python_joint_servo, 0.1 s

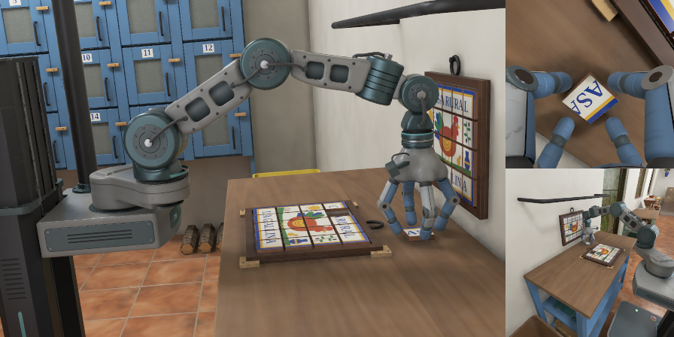R joints 47 -39 53 59 0 68 -98, 678 -189 846, 0 0 -100, 0 100 0, 64, tips 0 -41 157, 41 0 157, 0 42 157, -42 0 157. Torso joints 542. Base. Camera 347 -1222 1224, 1 97 -22, 100 -3 -8
arm.servo_j([0.821, -0.689, 0.922, 1.038, 0.005, 1.182, -1.704])
arm.gripper.move(0.064)
arm.move_thumb(0.000, -0.041, 0.157)
arm.move_index(0.041, 0.000, 0.157)
arm.move_middle(0.000, 0.042, 0.157)
arm.move_ring(-0.042, 0.000, 0.157)
torso.move(0.542)
base.move(0.000, 0.000, 0.000)

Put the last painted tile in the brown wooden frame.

arm.servo_j([0.821, -0.689, 0.922, 1.038, 0.004, 1.181, -1.705])
arm.gripper.move(0.061)
arm.move_thumb(0.000, -0.038, 0.157)
arm.move_index(0.038, 0.000, 0.157)
arm.move_middle(0.000, 0.039, 0.157)
arm.move_ring(-0.038, 0.000, 0.157)
